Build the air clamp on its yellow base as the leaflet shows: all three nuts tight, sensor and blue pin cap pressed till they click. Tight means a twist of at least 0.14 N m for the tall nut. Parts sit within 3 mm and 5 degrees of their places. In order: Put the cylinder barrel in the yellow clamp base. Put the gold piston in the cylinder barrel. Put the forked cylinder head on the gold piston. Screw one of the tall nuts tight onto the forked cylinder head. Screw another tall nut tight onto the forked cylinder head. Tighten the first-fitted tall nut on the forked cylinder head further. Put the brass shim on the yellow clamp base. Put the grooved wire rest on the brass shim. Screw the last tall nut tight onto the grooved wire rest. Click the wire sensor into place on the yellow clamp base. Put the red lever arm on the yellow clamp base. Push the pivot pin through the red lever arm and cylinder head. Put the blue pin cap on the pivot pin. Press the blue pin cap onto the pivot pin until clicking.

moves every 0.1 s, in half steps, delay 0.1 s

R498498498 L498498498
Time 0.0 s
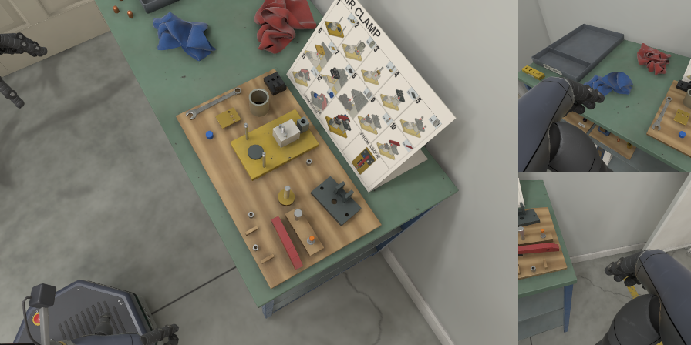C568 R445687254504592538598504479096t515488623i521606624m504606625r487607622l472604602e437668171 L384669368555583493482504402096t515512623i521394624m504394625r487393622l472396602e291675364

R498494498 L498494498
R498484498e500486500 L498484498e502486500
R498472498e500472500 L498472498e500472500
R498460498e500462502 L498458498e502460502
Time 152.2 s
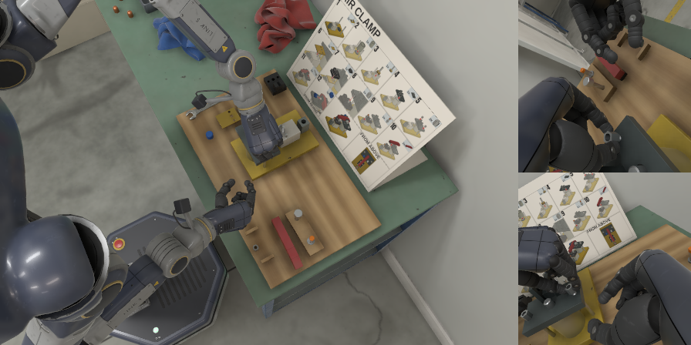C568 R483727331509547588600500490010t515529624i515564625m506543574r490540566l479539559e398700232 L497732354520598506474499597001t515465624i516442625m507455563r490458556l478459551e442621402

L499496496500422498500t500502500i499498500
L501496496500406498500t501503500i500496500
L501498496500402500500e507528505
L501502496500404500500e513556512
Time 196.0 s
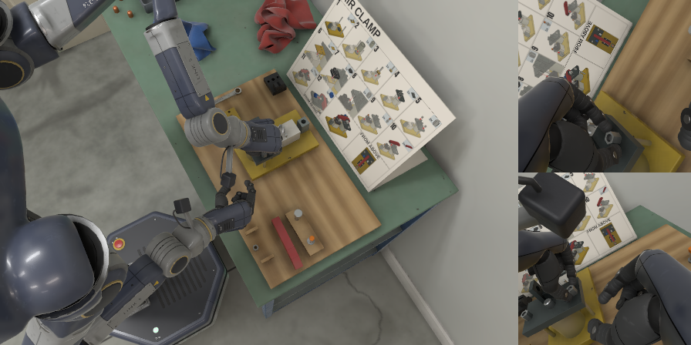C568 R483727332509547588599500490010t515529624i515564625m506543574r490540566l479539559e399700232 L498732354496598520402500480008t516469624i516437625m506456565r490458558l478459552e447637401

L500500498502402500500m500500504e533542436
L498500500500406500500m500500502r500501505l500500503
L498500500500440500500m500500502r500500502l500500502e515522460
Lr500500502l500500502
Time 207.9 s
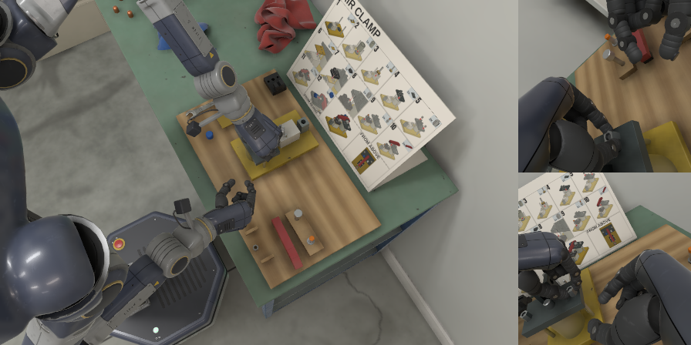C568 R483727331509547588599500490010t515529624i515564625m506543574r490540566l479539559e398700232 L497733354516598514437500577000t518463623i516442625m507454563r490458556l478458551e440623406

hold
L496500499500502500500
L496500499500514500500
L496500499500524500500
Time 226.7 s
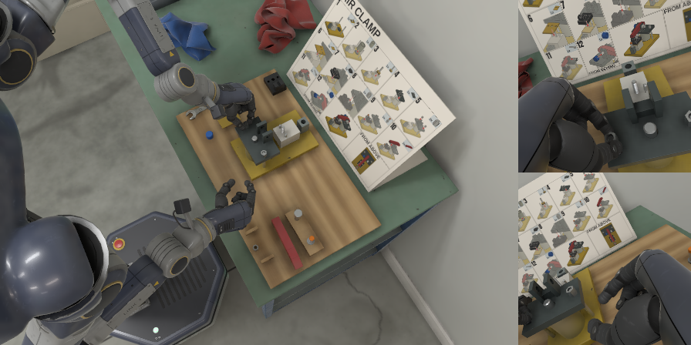C568 R483727331509547588599500490010t515529624i515564625m506543574r490540566l479539559e399700232 L486733374518596477422500438001t518465625i516444625m506455562r490457556l478458551e422641426

L498498502500502500500
L498498502500514500500
L497500504500524500500
L497500506500518500500
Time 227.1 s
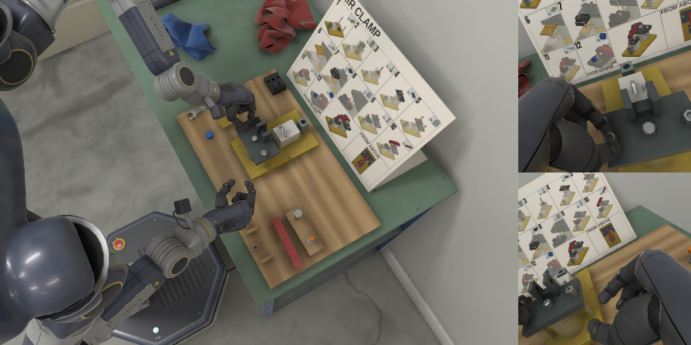C568 R483727331509547588599500490010t515529624i515564625m506543574r490540566l479539559e399700232 L486733374517596476419499441001t516465625i516444625m506455562r490457556l478458551e422641426

hold
hold
L497500504502516498500
L497500504500528498500e490478503
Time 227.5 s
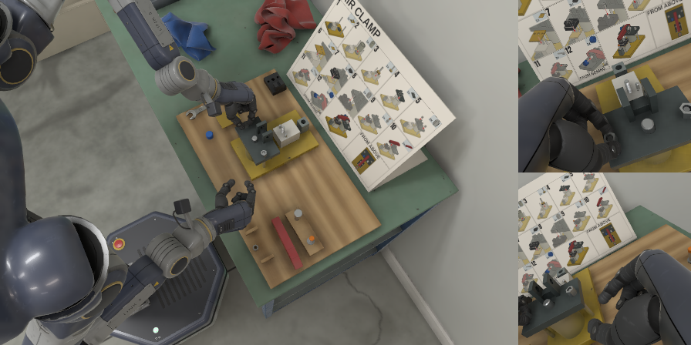C568 R483727331509547588599500490010t515529624i515564625m506543574r490540566l479539559e399700232 L486733374515596474415499447001t516465625i516443625m506455562r490457556l478458551e420639427

L497500506500520500500
hold
hold
L497500504500512500500
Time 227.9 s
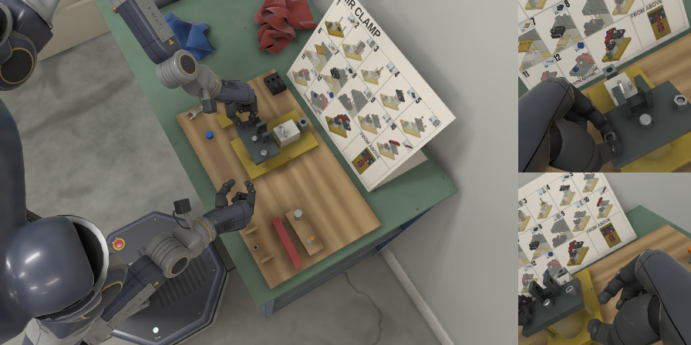C568 R483727331509547588599500490010t515529624i515564625m506543574r490540566l479539559e399700232 L486733374512596473409500459001t517465625i516443625m506455562r490457556l478458551e419636427

L499500504500520500500t494463481i507535480
L497500504500514500500
hold
Lt500465482i505531482
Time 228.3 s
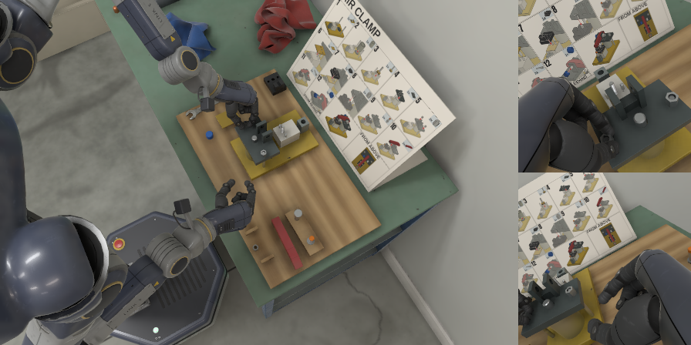C568 R483727331509547588599500490010t515529624i515564625m506543574r490540566l479539559e399700232 L486732373509595471405499468000t511463624i517447625m506455562r490457556l478458551e419635427

Lt511474486i501506496
Lt511478489i500500501
L511494511t510479489
Lt508487494i499494504m500500503r500501502l501500501
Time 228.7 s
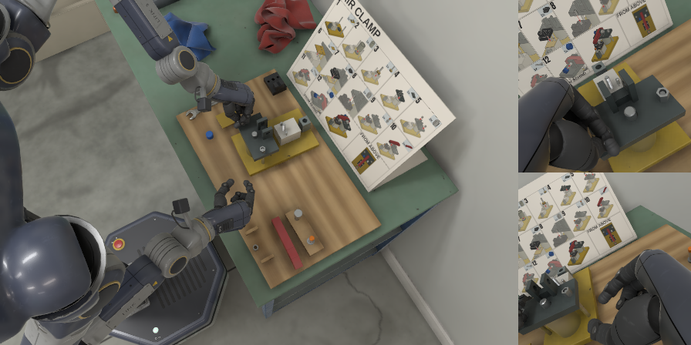C568 R483727332509547588600500490010t515529624i515564625m506543574r490540566l479539559e399700232 L484733374509595471405499468000t510451620i521471613m506455562r490457556l478458551e418635428

Lt505505501i496478510m500501506r500502506l501502505
Lt502518504i494467512m500501510r501504507l501503506
Lt504520504i494468511m500501509r500502507l501502507
Lt506518504i496472509r500501505
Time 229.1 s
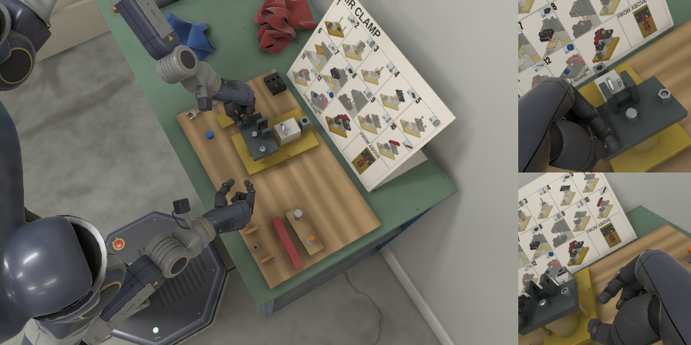C568 R483727331509547588599500490010t515529624i515564625m506543574r490540566l479539559e399700232 L485733374509595471405499468000t509454621i520463616m506456568r490459561l478460555e418635428

Lt506509502i498482504r500500502l500500502
Li498487502r500500502l500500501
Li499496501r500500501
Lt499499500i499500500
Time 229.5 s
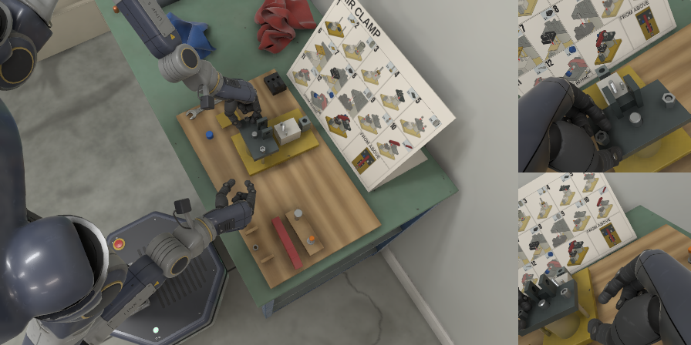C568 R483727332509547588599500490010t515529624i515564625m506543574r490540566l479539559e399700232 L486733375509596472405500467011t516471624i516435625m506457574r490460565l479461559e418634427

Li500502500
hold
Li500502500
L500500500500494500500i500501500
L498500500500462500500
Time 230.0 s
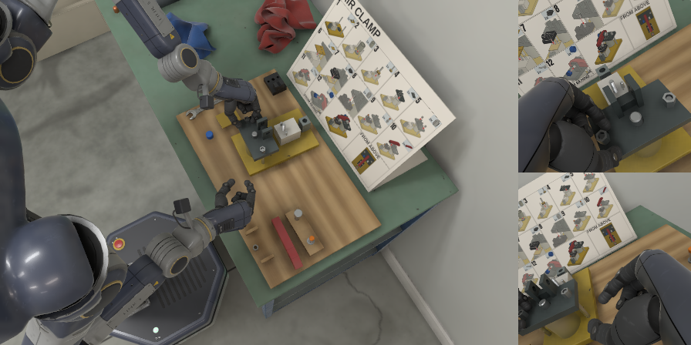C568 R483727332509547588599500490010t515529624i515564625m506543574r490540566l479539559e399700232 L486732375509596472406500467010t515471624i515435626m506457574r490460566l479461559e418634427

L496500499502428500500e530556490
L494500497502410500500e554566473
L496500497500402498500e566568458
L496500497500400500500
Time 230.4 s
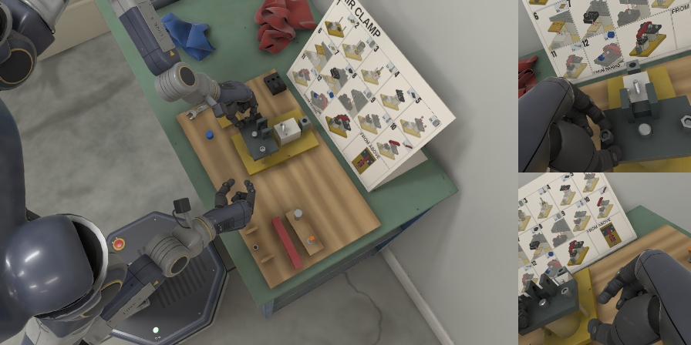C568 R483727332509547588599500490010t515529624i515564625m506543574r490540566l479539559e399700232 L486732376521596479430499428010t515470624i515435626m506457574r490460566l479461559e424644425

L498500498502402500500e564566440
L496500497502406500500
L496498497502416500500e544548443
L496500497502450502500
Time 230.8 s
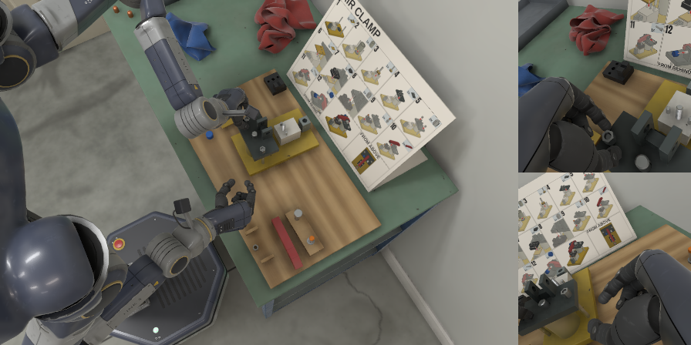C568 R483727331509547588599500490010t515529624i515564625m506543574r490540566l479539559e399700232 L487732377530595498497499400009t515470624i515436626m506457574r490460566l479461559e436658413

L498500498500484502500
L498498500500498500500
hold
Lt500496500i500505500
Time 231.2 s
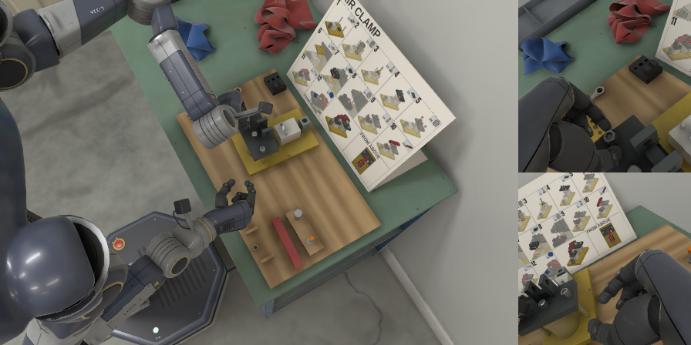C568 R483727331509547588599500490010t515529624i515564625m506543574r490540566l479539559e399700232 L486732377528596505520500402009t515470624i515436626m506457574r490460566l479461559e440661409

L500500500t500495500
L500500502500498500500t500495500i500506500
Lt500495500i501506500
L498500500500502500500t500499500
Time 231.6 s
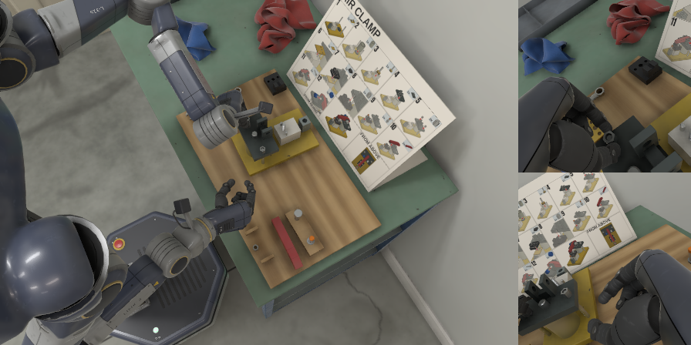C568 R483727331509547588599500490010t515529624i515564625m506543574r490540566l479539559e399700232 L486732377528596506520500402004t515467625i515440626m506457574r490460566l479461559e440661409

L498500502500512500500t501494498i501506498m500500499r500500499
L498500502500522500500t501488496i502512495m500500497r500500497l500500498
L498500502500524500500t501483494i502515493l501500497
L498500502500524500500i503515494m500500497r500500497
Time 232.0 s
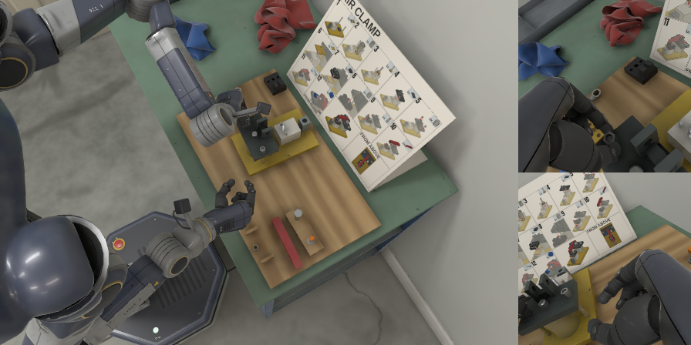C568 R483727331509547588600500490010t515529624i515564625m506543574r490540566l479539559e399700232 L486733377529596503512500401002t516466625i516442626m506456573r490460565l479461559e438661410

L498500500500516500500t501483494m500500497r500500497l501499497
Lt500484495m500500497r500500497
Li502515494m500500497r500500497l500500498
Lt498484494m500500497r500500497l500500498
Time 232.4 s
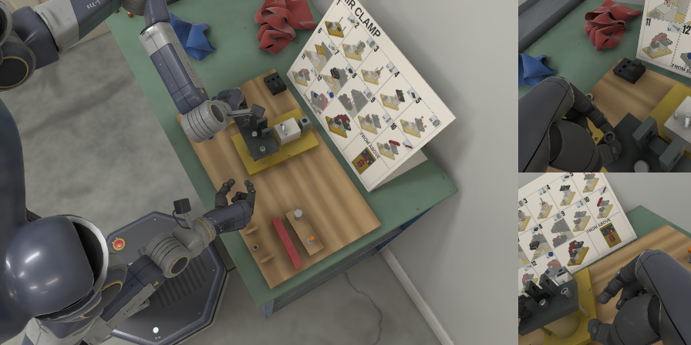C568 R483727331509547588600500490010t515529624i515564625m506543574r490540566l479539559e399700232 L486733377529596500500500400001t517465624i517442625m507456569r490460561l479460555e437659413

Lt499480492i503519492m500500497l500500498
L500498500500510498500t501469486i506529486m500500497r500499498l500499498e497488506
L500498502500520498500t502465483i507533482m500500497
L500498502500522500500t502465482i507534481r500499499l500499499
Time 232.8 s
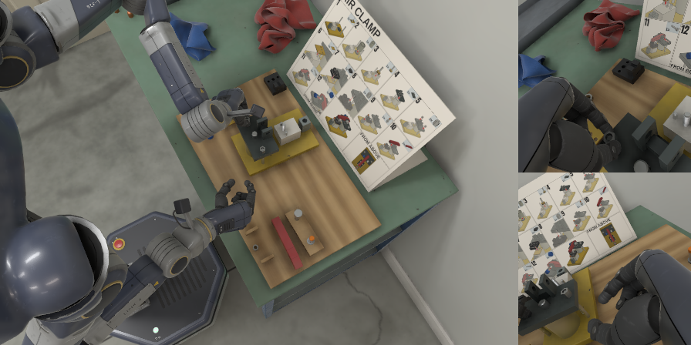C568 R483727331509547588600500490010t515529624i515564625m506543574r490540566l479539559e399700232 L486733377529596499497500400000t517465624i516442625m507456566r490460558l479460553e436658413

L500498502500520500500m500499498r500499499l500499499
L500498500500514500500
hold
Lt500465482r499499499
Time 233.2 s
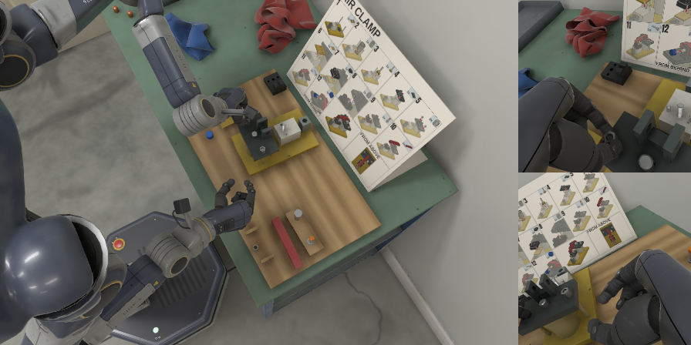C568 R483727331509547588600500490010t515529624i515564625m506543574r490540566l479539559e399700232 L486733377528596495483500401000t518464624i516443625m507455563r490459557l478459552e434656416

hold
L500498500500502498500
L500498502500514498500e493486509
L500498502500524500500
L500498502500518500500t499465482r500499499l500500499
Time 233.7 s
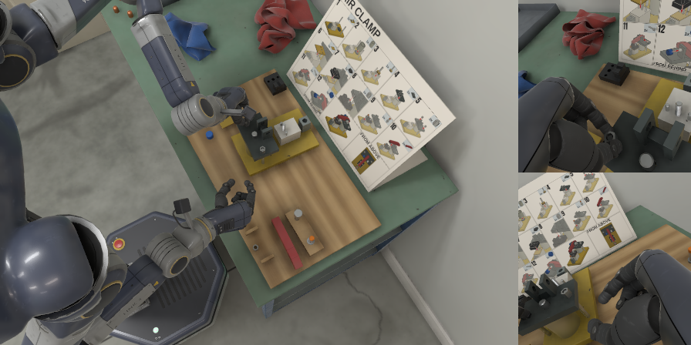C568 R483727331509547588599500490010t515529624i515564625m506543574r490540566l479539559e399700232 L486733377529596494479500402000t518464624i516443625m507455563r490458557l478458551e434655417

hold
L500498500
hold
L500498500500504500500
L500498500500514500500t497465482
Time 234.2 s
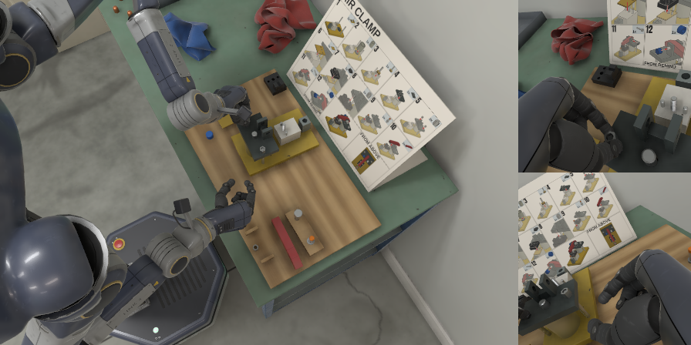C568 R483727331509547588599500490010t515529624i515564625m506543574r490540566l479539559e399700232 L486733377528596492471500404001t519464624i516443625m507455563r490457556l478458551e432653418

L500498502498522500500
L500498502498516500500
hold
hold
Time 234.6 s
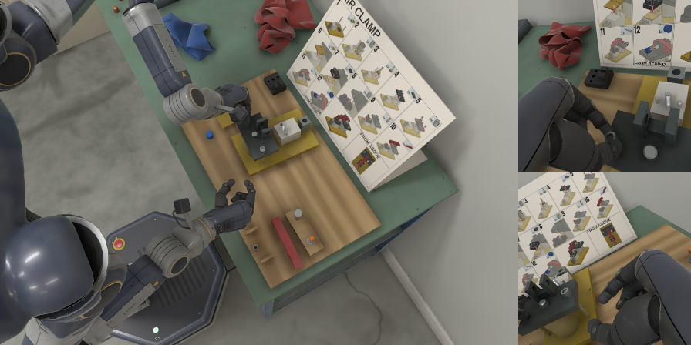C568 R483727332509547588600500490010t515529624i515564625m506543574r490540566l479539559e399700232 L486733377527596488461499408001t518465624i516443625m507455563r490457556l478458551e430652420

L500498500500510498500e495486505
L500498502500518498500
L500498502500514500500
hold
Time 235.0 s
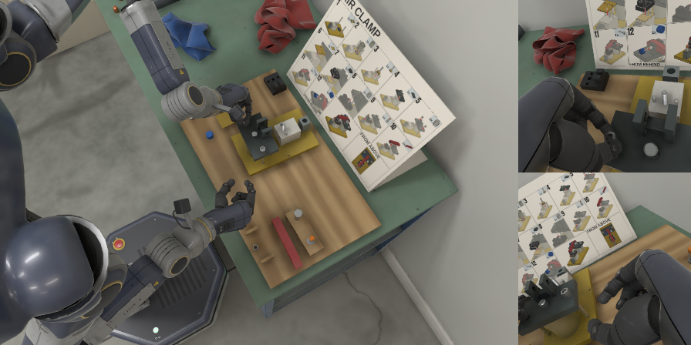C568 R483727331509547588600500490010t515529624i515564625m506543574r490540566l479539559e399700232 L486733377526596487455500411001t518465624i516443625m507455563r490457556l478458551e429650421

Lt496465482
hold
L500498500500502500500
L500498502500510500500
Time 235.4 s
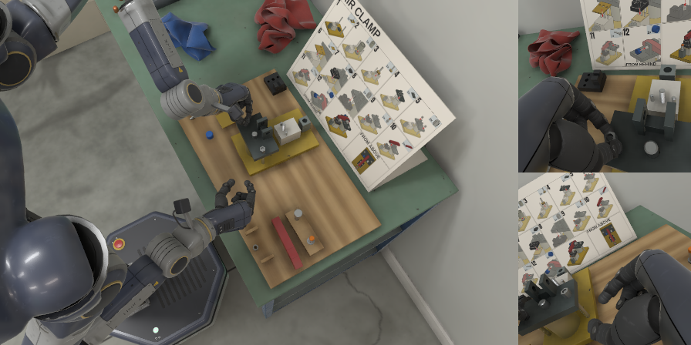C568 R483727331509547588599500490010t515529624i515564625m506543574r490540566l479539559e399700232 L486733377526596486453500412001t518465624i516443625m507455563r490457556l478458551e428649422

L500498502500514500500
L500498502500510500500
hold
hold
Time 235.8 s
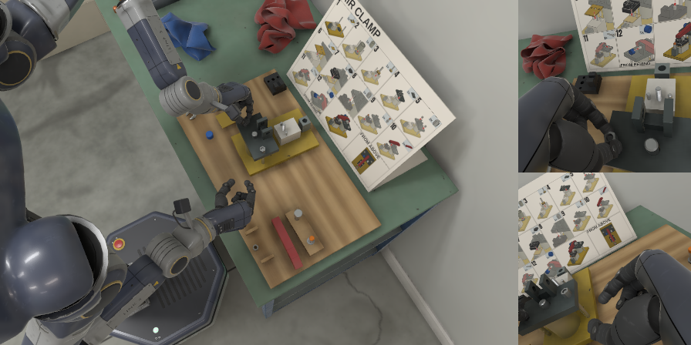C568 R483727331509547588599500490010t515529624i515564625m506543574r490540566l479539559e399700232 L486733378524596484447500415001t518465624i516443625m507455563r490457556l478458551e427648423

L500498502500510498500
L500498502500516498500t495465482
L500498502500512500500
hold
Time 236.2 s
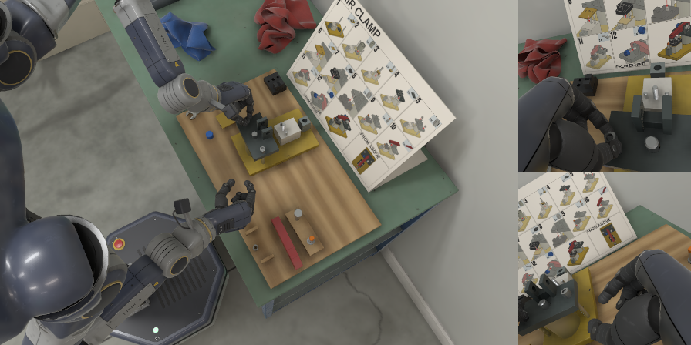C568 R483727331509547588600500490010t515529624i515564625m506543574r490540566l479539559e399700232 L486733378524596483442500419001t518465624i516443625m507455563r490457556l478458551e425648424

hold
Lt497473488i505527487
Lt498490497i502510497
Lt500501500i500499500
Lt500502500i500498500
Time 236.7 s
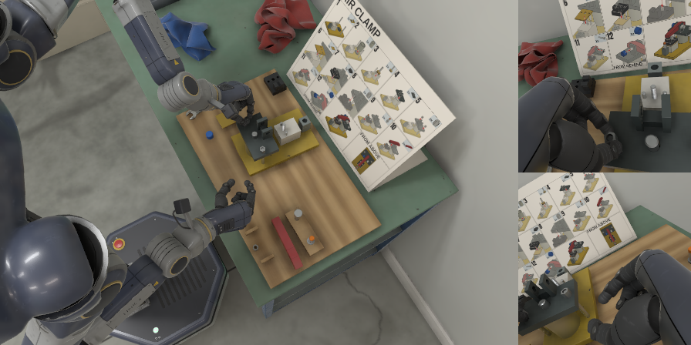C568 R483727331509547588599500490010t515529624i515564625m506543574r490540566l479539559e399700232 L487733378523596482440500420002t518466625i516443625m507455563r490457556l478458551e425647424

L498500500t499502500i499496500
Lt499503500i499496500
Lt498504499i499495500m500502503r500502504l501501504
Lt497503499m500502505r500501504l500501503
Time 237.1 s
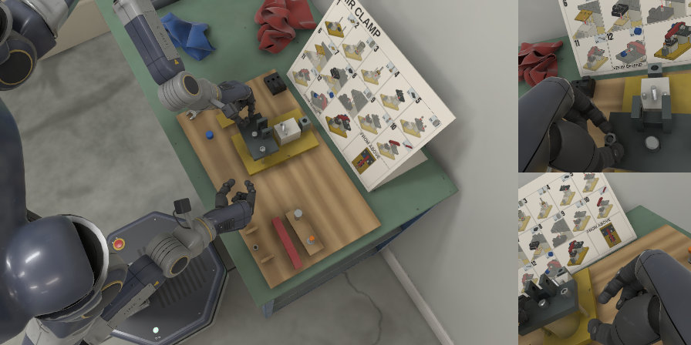C568 R483727331509547588599500490010t515529624i515564625m506543574r490540566l479539559e399700232 L487733378523596482440500420008t518469625i515439625m507455563r490457556l478458551e425647424

Lt497502499m500501507r500502507l501502506
Lt498500500l500501503
Lr500500504
Lt499499501m499500502r500500502l500500502
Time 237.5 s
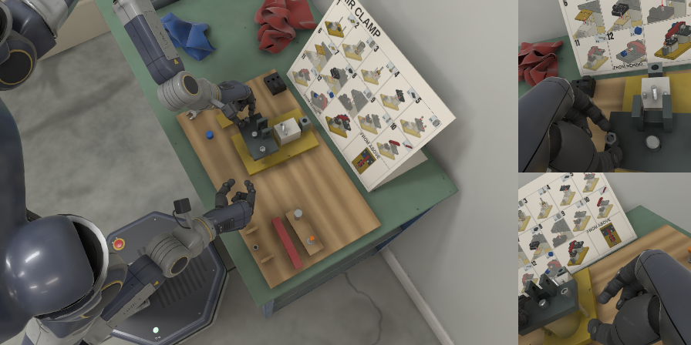C568 R483727331509547588599500490010t515529624i515564625m506543574r490540566l479539559e399700232 L487733378523596482440500420011t515471624i515435625m507457570r490460563l478461556e424647425

Lm499500502r500500502
Lm500500502r500500502
Lm500500502r500500502l501500502
L498500500500496500500m500500502
L498500498500480500500e518510488
L497500494500462500500t499500499
